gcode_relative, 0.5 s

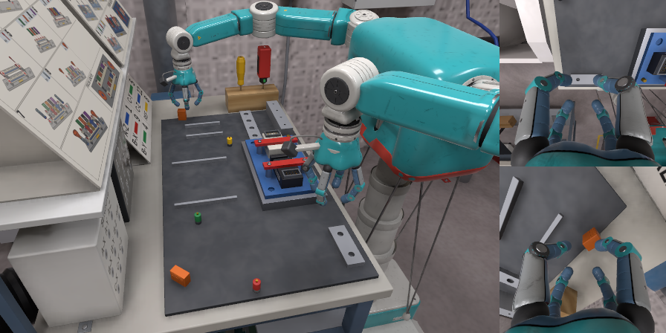R 602 -366 74, -1 0 -100, -7 -100 1, 48, tips 0 -30 123, 32 0 123, 0 31 123, -30 0 123. L 370 310 200, 0 0 -100, 71 -71 0, 45, tips 0 29 123, 29 0 123, 0 -29 123, -29 0 123. Base. Camera 625 780 636, -17 -79 -60, -98 21 1

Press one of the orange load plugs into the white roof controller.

T1 G91 G1 X0.4 Y-0.5 Z0.6 A0.0 B0.0 C0.0 S36.9
T1 M100 (thumb) 0.0 5.1 0.0
T1 M100 (index) 7.7 0.0 -0.1
T1 M100 (middle) 0.0 -6.4 -0.1
T1 M100 (ring) -9.0 0.0 -0.4
